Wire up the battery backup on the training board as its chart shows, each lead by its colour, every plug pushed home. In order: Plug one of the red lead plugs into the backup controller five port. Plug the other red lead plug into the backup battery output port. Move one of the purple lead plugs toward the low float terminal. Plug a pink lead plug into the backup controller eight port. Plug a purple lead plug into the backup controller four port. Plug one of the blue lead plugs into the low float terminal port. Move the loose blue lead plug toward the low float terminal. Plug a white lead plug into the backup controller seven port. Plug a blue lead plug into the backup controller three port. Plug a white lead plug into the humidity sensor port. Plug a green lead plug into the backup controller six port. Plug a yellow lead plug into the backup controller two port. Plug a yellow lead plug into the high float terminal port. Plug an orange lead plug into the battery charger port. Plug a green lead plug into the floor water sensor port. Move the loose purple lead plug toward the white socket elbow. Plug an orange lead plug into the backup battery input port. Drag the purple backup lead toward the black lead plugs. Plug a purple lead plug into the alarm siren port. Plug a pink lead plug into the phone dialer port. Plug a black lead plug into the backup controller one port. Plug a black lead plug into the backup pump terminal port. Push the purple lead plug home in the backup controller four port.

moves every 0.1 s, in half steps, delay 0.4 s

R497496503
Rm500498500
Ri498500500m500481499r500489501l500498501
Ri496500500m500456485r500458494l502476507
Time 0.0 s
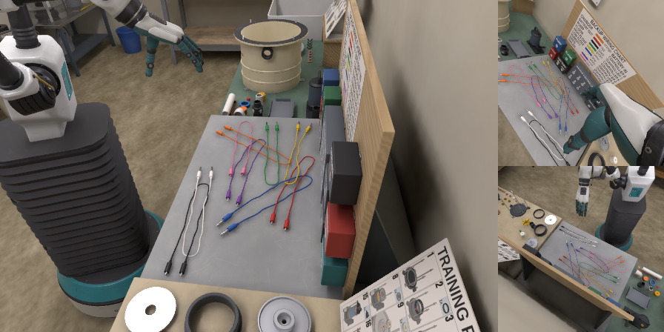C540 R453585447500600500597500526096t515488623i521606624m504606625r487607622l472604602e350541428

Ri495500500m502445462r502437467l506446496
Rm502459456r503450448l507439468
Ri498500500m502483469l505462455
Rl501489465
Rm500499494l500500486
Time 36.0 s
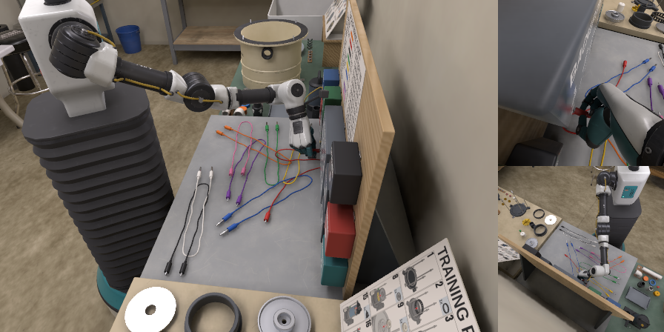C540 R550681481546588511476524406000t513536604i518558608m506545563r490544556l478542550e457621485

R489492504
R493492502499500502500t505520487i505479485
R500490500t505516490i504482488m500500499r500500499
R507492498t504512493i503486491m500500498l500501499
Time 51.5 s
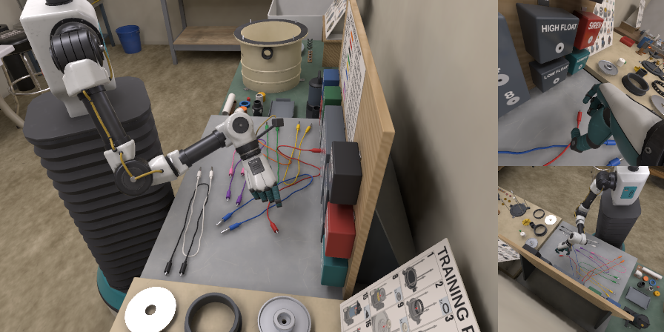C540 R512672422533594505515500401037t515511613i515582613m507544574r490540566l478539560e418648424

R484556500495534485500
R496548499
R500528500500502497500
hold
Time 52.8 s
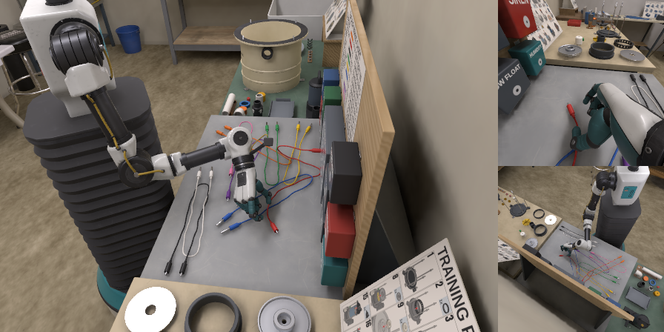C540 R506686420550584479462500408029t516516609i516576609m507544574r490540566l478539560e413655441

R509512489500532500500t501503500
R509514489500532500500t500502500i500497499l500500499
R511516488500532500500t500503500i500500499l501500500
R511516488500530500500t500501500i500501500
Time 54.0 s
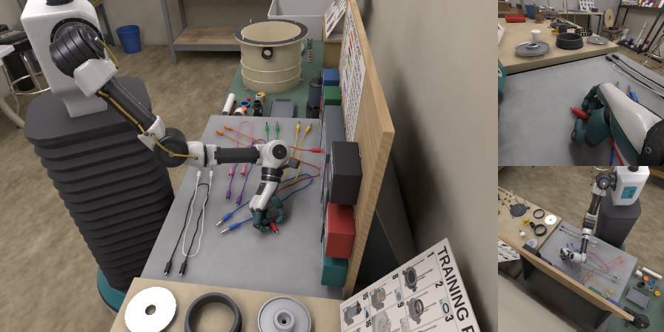C540 R511697413532584457420499440014t517526606i517568608m507544574r490540566l479539560e438646451

Rt500504500i500496500
hold
Rt500504500i501495500
Ri500496500
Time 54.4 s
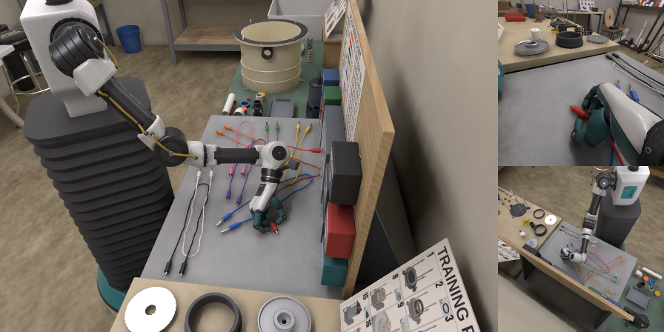C540 R511698414532584457420500440014t518526606i517568607m507544574r490540566l479539560e438646452

Rt499502501i500496501
Ri500496501
Rt499503500i500495500
R497502500t500503500i501495500
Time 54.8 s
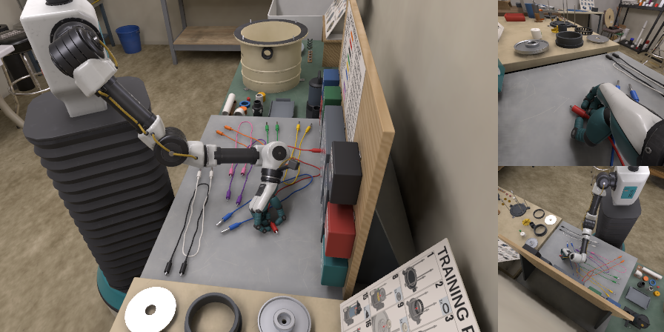C540 R511698414532584457420500440009t518530606i518564607m507544574r490540566l479539559e438646452

Rt500501500i500499500
Rt501508496i502492495m500500499r500500499l500500499
Rt501518490i503483489m500500497r500500497l500500497
Rt503524485i505478484
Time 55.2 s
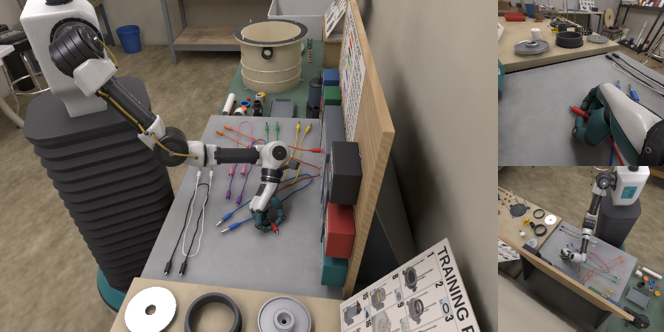C540 R511698414532584457420500440005t518531607i518560608m507544574r490540566l479540560e438646452

Rt503523486i504478484m500500497r500500497l501500497
Rm500500497r500500497
Rm500500497r500500497l500500498
Rm500500497r500500497l500500498
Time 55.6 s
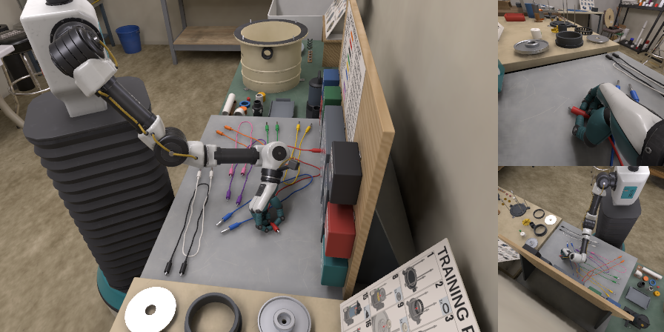C540 R511698414531585457420499440001t518534605i519557607m507544573r490540565l479540558e438646452

hold
Rt504523486i505477484m500500497r500501497l500501498
hold
R499492502m500500497l500501498
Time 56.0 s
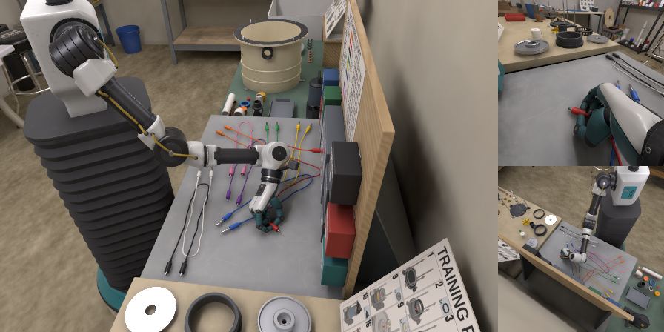C540 R511698414532584457420499440000t517535605i519558607m507544569r490540561l479540555e438646452

R499468502
R498436496498494499500t503522486m500501498r499501499
R499406486494486495500t503518489i504481487m500501498r499501498l500501499
R492400469491478495500t502515492i503484490
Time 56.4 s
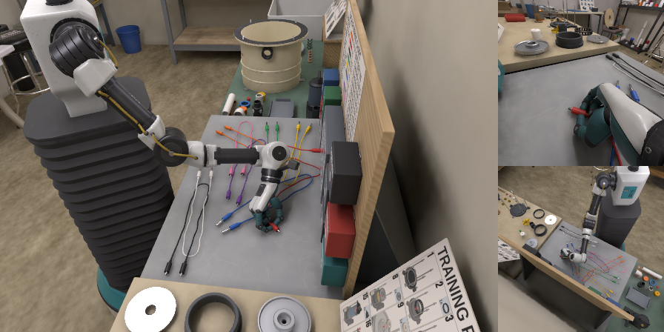C540 R511698414532584456420499440000t517536605i519558608m507544565r490541558l479541553e438646452

R479414439487472497500t502513493i503486491m500501499r500501499l500501499
R461440423489470501500t502515492i503484490r500502499
R446460431499472502500t503516491i503483489
R440470456509476502500t502511494i502487492
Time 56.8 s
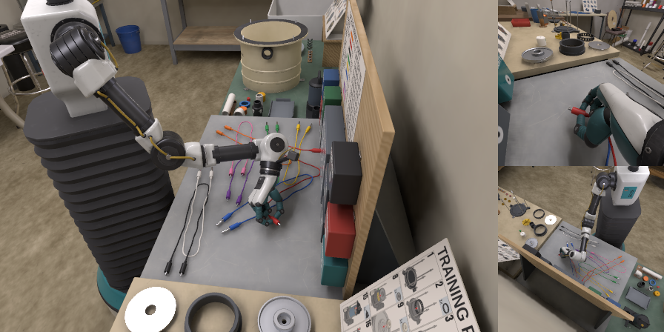C540 R511687413535583457422500437001t517535605i518557608m507545563r490541557l478541551e435647448

R448480478511482502500t502511495i502488493
R463488491510488501500
R483496498506494500500m500500501
Rt504512494
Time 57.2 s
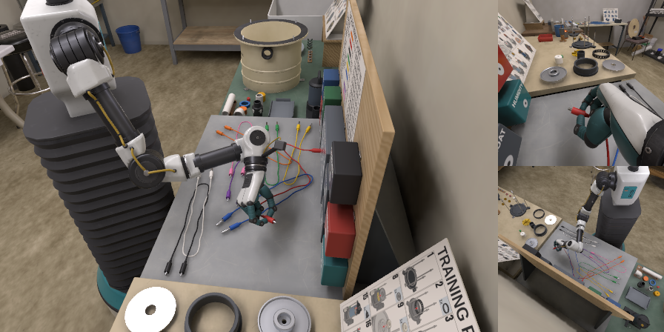C540 R504673398545581462438498421001t517535605i519557608m507546562r490543555l478542550e418647423

Rt505512493
hold
R499496502
Rt506512493i494490493r500500501 B500500501
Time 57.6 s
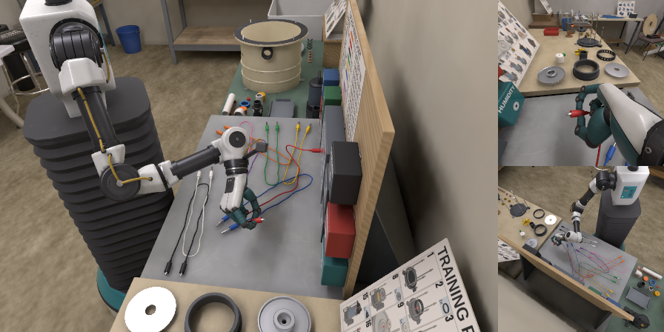C540 R497672396547583471445502417000t515535606i527555607m507546562r490543555l478542550e413644413

B501502507
B502506519
Rt506512493i497489493 B503511533
B504515546
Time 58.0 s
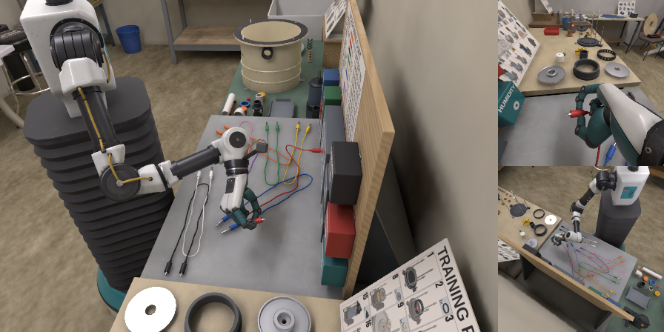C540 R498672396547583471444502417000t515535606i527555607m507546563r490543555l478542550e413644413

B505519557
Rt505513492i494488492 B506522567
B506525575
B506526579
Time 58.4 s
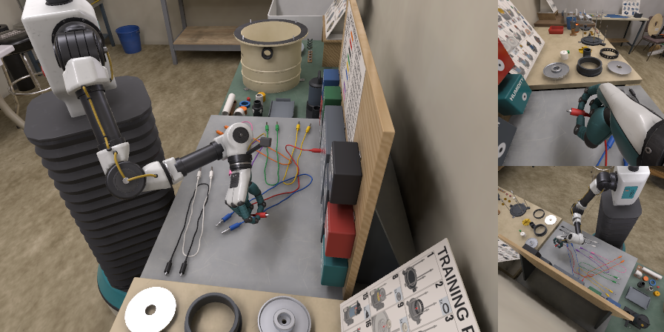C540 R502672404548583473449502414001t517535606i524556608m507546563r490543556l478542550e417644418

Rt505513493i499489493 B506527580
B506526578
B506524573
B506522567
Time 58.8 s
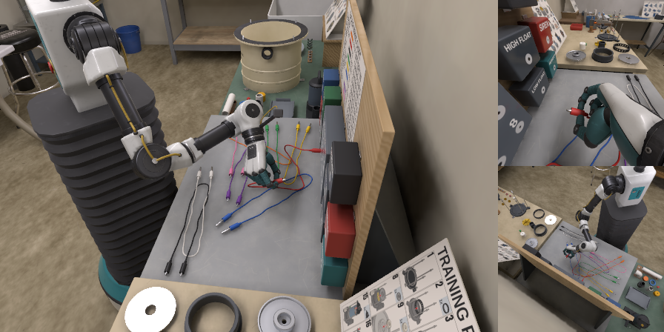C540 R517672444553583484468502405001t519535606i521557608m507546563r490543556l478542550e433644442

B505519559
B504515547
B503511534
B502506519
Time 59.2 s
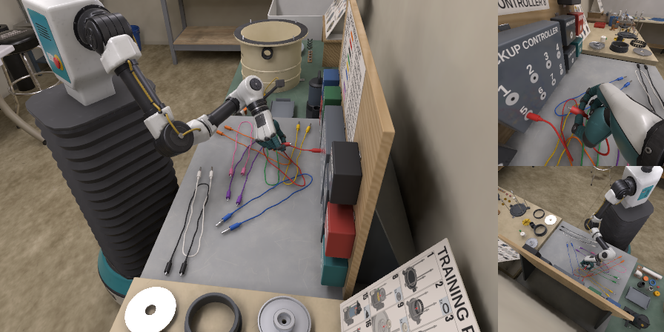C540 R523672482555583494486502401002t521535606i521557608m507546563r490543556l478542550e440644460

hold
hold
hold
hold
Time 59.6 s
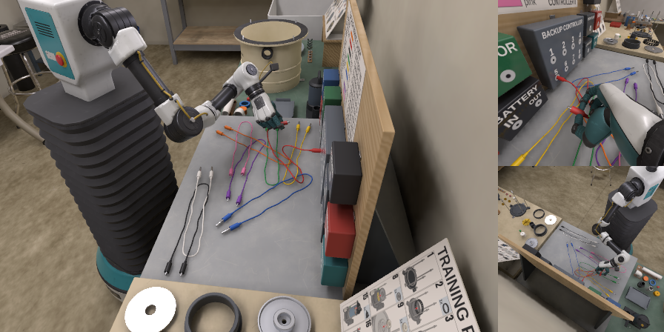C540 R523672511555583502500502400002t521535606i521557608m507546563r490543556l478542550e444644477

hold
hold
Rt502512494
hold
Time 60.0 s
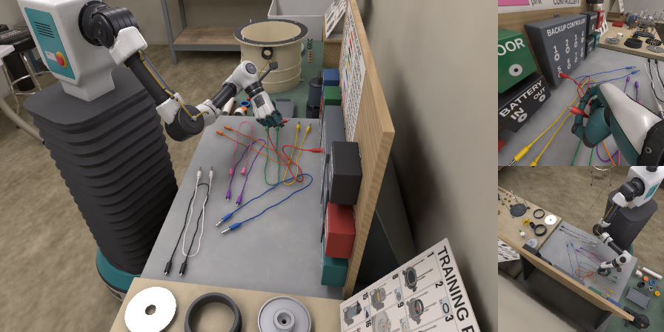C540 R524672512555583503502502400002t521535606i521557608m507546563r490543556l478542550e444644478

hold
hold
R515508495499508502500
R537520488499516502500
R560534481499522502500
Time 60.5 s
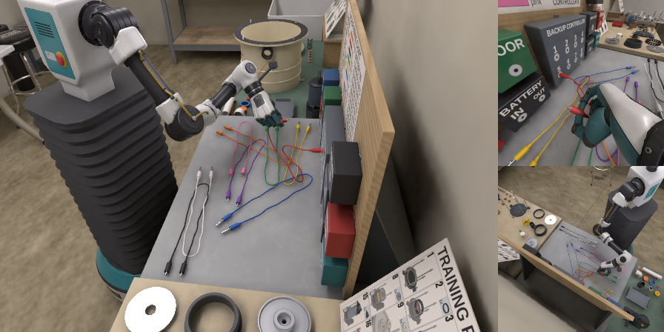C540 R523672513555583503502502400002t521534606i521557608m507546563r490543556l478542550e444644478

R574542477497520503500t502513493i500487492
R578546478497516503500t502516492i501485491
R574542482497510500500t502518490i502483489
R559534488t502520488i504482489
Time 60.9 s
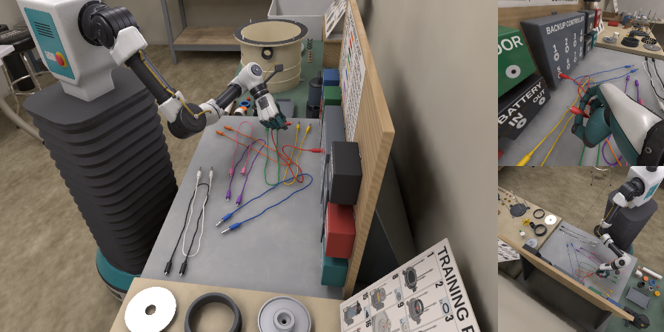C540 R528675511555584498495502400002t521534606i521557608m507546563r490543556l478542550e446644481

R542522492t502522486i505480486
R520510496t502524485i506478484
R506500500
Rt501521486i505479485
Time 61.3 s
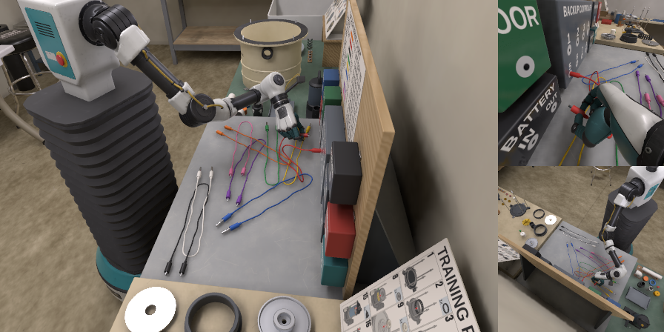C540 R544684506553585491484500401001t521535605i518557608m507546563r490543556l478542550e453642494

Rt500517490i504482489m500500499r500501499
Rt500513493i503486492m500500498r500501498l500500499
Rt499510495i502489494m500500499
Rr499500500
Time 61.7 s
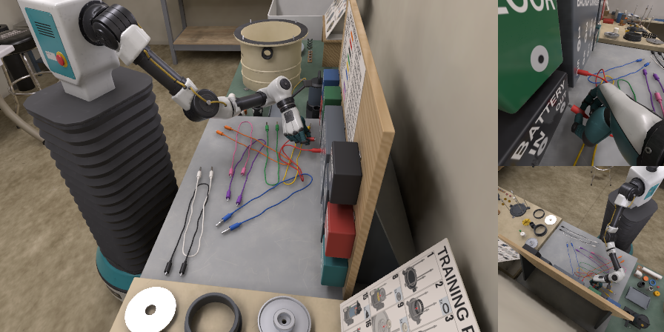C540 R548687506553584491484499401001t522536606i518557609m507546563r490543556l478542550e455641499

R498496499502494504500t500511494m500500501r500500501l501500501
R501496498504486511500
R503496497504478514500
R503496497504476517500
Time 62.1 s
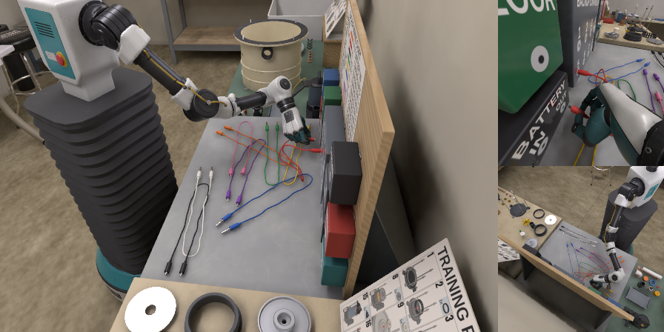C540 R548687506553584491485500401001t520535606i518558609m507546561r490544555l478542550e455641499

R500496497504480514500
hold
R497496500500496503500t500511494i503488492
hold
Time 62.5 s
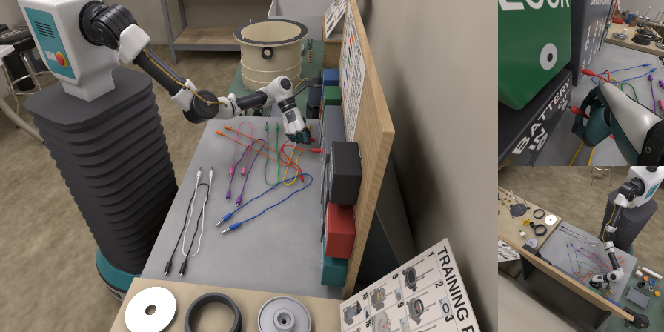C540 R549687506546589500497501400001t520535606i518558609m507546562r490544556l478542551e456640494

hold
hold
hold
hold
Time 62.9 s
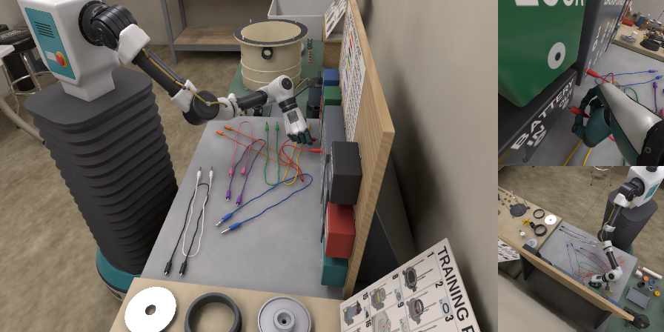C540 R549687505542591503502502400002t520535606i522558609m507546562r490544556l478542551e456639493

hold
hold
hold
R498496496t504513493i495488493
